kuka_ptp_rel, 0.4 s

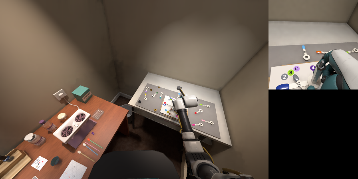R joints 12 19 93 -2 -66 70, 537 -389 899, 36 24 -90, 53 -85 -2, 13, tips 17 27 107, 18 65 108, 7 45 65, -10 42 57, -22 41 52. Torso joints 411. Base. Camera 75 -6 1516, 70 -1 -71, -2 -100 0

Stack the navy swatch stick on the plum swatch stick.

PTP_REL {A1 -0.82, A2 -1.62, A3 -6.58, A4 -2.06, A5 7.33, A6 0.92}
GRIP(0.0)
